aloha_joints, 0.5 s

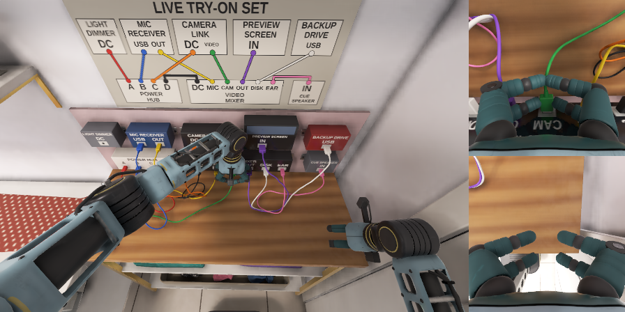R joints -30 18 13 137 22 -88 96, 339 -317 85, 35 -1 -94, -2 -100 0, 26, tips 19 -21 110, 19 21 109, -19 21 109, -19 -21 109. L joints 58 0 -66 52 49 -84 -46, 545 7 69, 5 -1 -100, 5 100 0, 0, tips 19 4 109, 19 -8 110, -19 -15 108, -19 15 108. Torso joints 833. Base. Head 0 49. Camera 129 -1 670, 66 0 -75, 0 -100 0
[1.012, 0.005, -1.160, 0.908, 0.862, -1.471, -0.809, 0.00, 0.019, 0.004, 0.109, 0.019, -0.008, 0.110, -0.019, -0.015, 0.108, -0.019, 0.015, 0.108, -0.525, 0.322, 0.232, 2.387, 0.376, -1.529, 1.671, 0.23, 0.019, -0.021, 0.110, 0.019, 0.021, 0.109, -0.019, 0.021, 0.109, -0.019, -0.021, 0.109, 0.833, 0.000, 0.000, 0.000, 0.001, 0.848]

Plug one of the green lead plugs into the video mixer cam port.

[1.039, -0.043, -1.152, 0.790, 0.869, -1.439, -0.863, 0.00, 0.019, -0.006, 0.100, 0.019, 0.009, 0.095, -0.019, 0.000, 0.097, -0.019, 0.000, 0.097, -0.519, 0.324, 0.229, 2.382, 0.376, -1.531, 1.672, 0.23, 0.019, -0.021, 0.110, 0.019, 0.021, 0.109, -0.019, 0.021, 0.109, -0.019, -0.021, 0.109, 0.833, 0.000, 0.000, 0.000, 0.001, 0.848]
